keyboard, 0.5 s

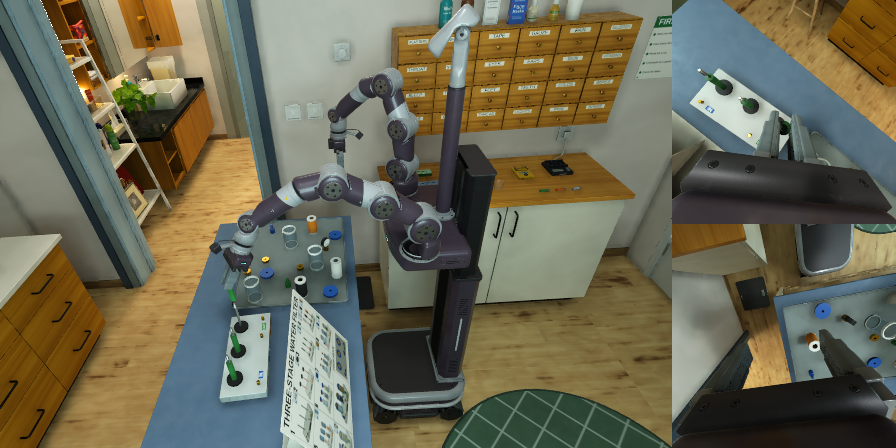R -31 810 1554, 0 100 0, 2 0 -100, 94. L -397 867 900, -45 85 -27, -51 0 86, 17. Base. Camera 1111, -4 59 81, 100 6 0

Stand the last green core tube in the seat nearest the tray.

L> a1 f14 s1 x6
